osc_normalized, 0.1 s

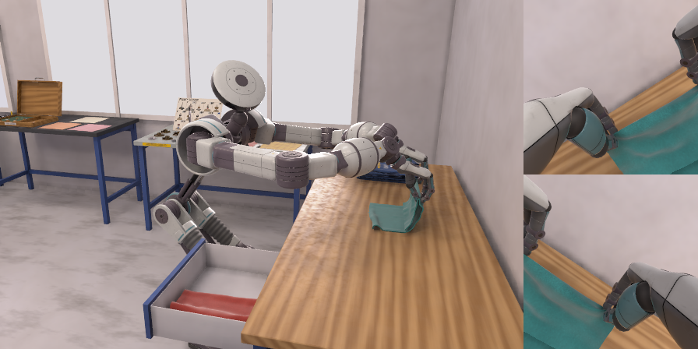R 961 45 950, 19 2 -98, 97 16 20, 0, tips 22 45 153, 31 63 155, 7 62 154. L 928 270 951, 20 3 -98, -97 -15 -20, 0, tips 21 -44 153, 29 -65 154, 7 -61 153. Base. Camera 1033 -1717 1587, -38 87 -31, 92 40 0

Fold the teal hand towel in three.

[0.023, 0.004, -0.018, 0.000, 0.000, 0.000, 1.00, 0.000, 0.000, 0.000, 0.000, 0.000, 0.000, 0.000, 0.000, 0.000, 0.023, 0.004, -0.018, 0.000, 0.000, 0.000, 1.00, 0.000, 0.000, 0.000, 0.000, 0.000, 0.000, 0.000, 0.000, 0.000, 0.000, 0.000, 0.000]
